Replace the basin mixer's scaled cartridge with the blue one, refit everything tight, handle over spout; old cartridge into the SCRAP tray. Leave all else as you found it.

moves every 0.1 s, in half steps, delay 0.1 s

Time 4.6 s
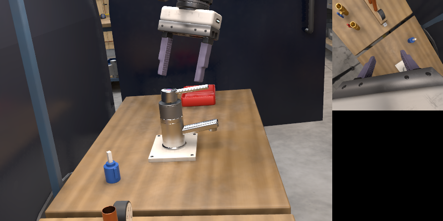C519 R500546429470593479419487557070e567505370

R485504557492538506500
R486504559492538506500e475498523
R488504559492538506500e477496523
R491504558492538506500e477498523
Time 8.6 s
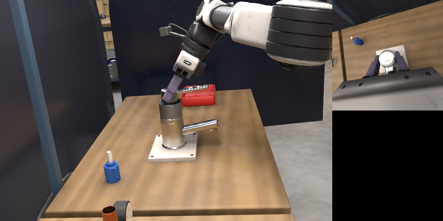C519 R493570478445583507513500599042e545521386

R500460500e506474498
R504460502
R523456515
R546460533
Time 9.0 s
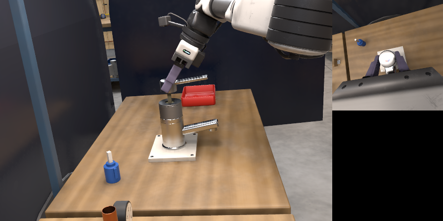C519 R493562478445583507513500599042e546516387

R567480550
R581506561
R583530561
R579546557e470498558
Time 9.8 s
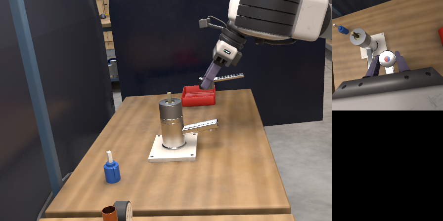C519 R520575497445583507513500599042e535518406

R500610500
R500604500
R500582498e491536510
R500558498e495524510
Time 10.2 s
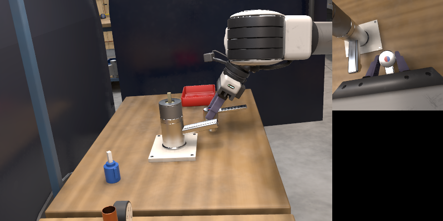C519 R521598498445583508513500599042e532529409

R502534498
R502520500
R500508500
R500504500498500500500
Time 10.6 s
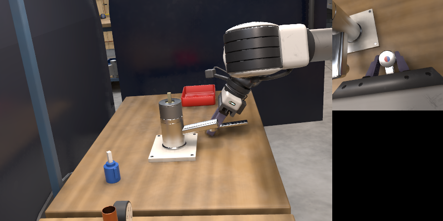C519 R521604498445583508513500599042e532532409

hold
hold
R500500500
hold
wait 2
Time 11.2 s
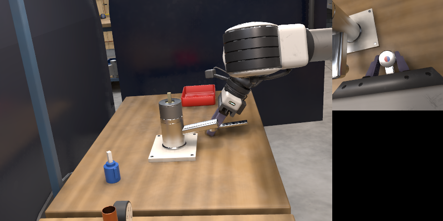C519 R521604498445583507513500599042e532532410

R500500500500500500515
hold
hold
hold
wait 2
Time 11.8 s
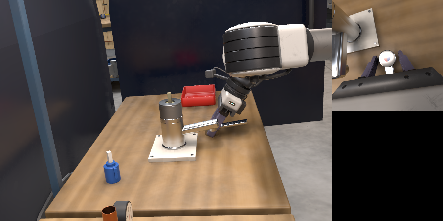C519 R521604498445583507513500599057e532532410

R500490500
R500462500
R500434500502500500518
R502416500
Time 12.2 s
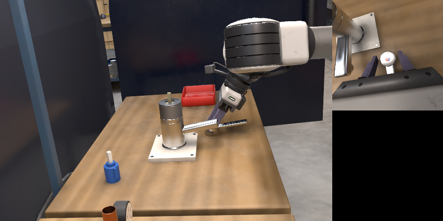C519 R521597498445583508513500599057e533528408

R500406500
R496398498
R487396491
R471404480e526452465
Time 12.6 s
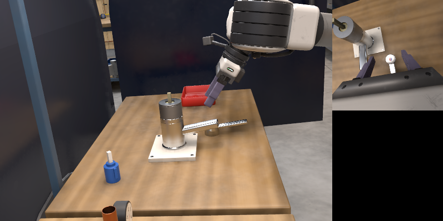C519 R520576497444583508513500599075e536518405

R452420467
R433444452
R419464441
R413478439
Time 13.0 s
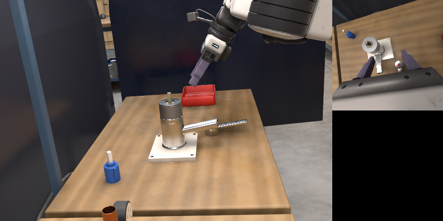C519 R506563487445583507513500599075e542514394

R421496443
R440532456500500500500e514524467
R462560472e505530478
R483568489e496532492
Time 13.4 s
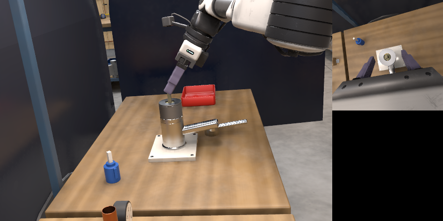C519 R493568478445583507513500599075e545519386

R496560498
R502544500
R502530500
R502518500
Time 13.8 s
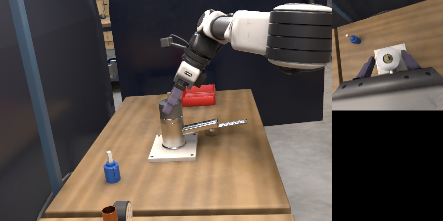C519 R493578478445583507513500599075e544524386

R500512500500500500469
R500506500
hold
hold
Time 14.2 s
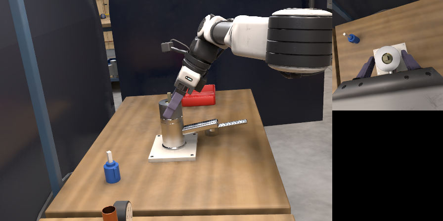C519 R493580478445583507513500599071e544525386

hold
hold
hold
hold
R500472500
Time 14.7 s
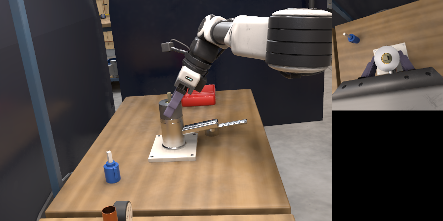C519 R493579478445583507513500599057e544525386

R500446500
R500432500
R500432504e506462506
R494438526e492464526
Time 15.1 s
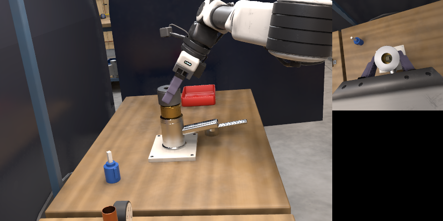C519 R493567478445583507513500599057e546519386

R487452553e477470549
R481478581
R476504595
R476522601
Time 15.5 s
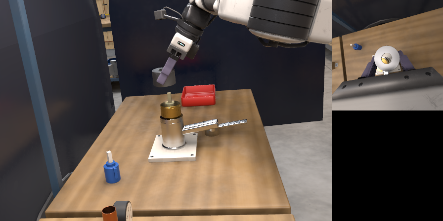C519 R489561493445583507513500599057e538515401

R476534599
R481556583e469526578
R484578563e476536561
R490596537e484544533
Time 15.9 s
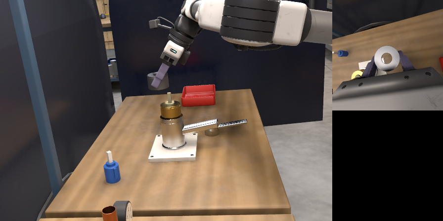C519 R485573511445583507513501599057e531521418

R495606518
R498608504
R500602500
R500580498
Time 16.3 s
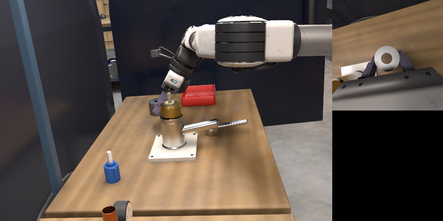C519 R484595513445583507513500599057e529532421

R500554498
R500532498e500508500
R502520500e498504504
R500508500
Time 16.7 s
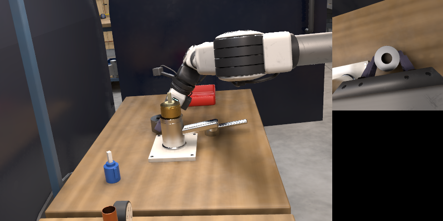C519 R484604513445583508513500599057e529536422

hold
hold
hold
R500502500500500500513
hold
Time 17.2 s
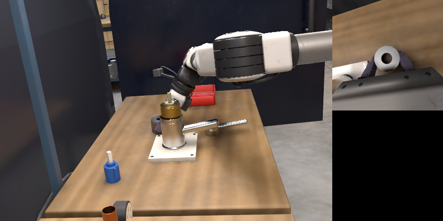C519 R484604513445583508513500599057e529536422

hold
hold
R500494500
R500468500
